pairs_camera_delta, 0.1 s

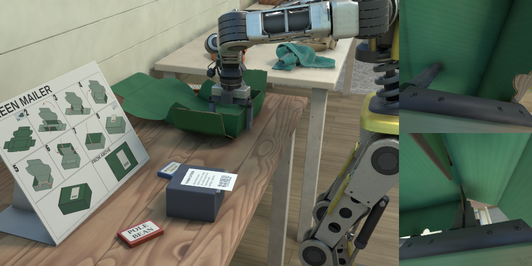R 164 -126 1675, 54 83 10, 41 -36 84, 2. L 98 -32 1552, 2 92 39, 91 14 -38, 109. Base. Camera 612, 0 -92 -40

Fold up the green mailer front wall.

R: position x=+0 y=+0 z=-1 rotation rx=-0.3 ry=+0.3 rz=-0.6 grip=-2 | L: position x=+0 y=+11 z=+4 rotation rx=-0.2 ry=+0.2 rz=-0.3 grip=+1 | base forward=+0 left=+0 turn_left=+0.0
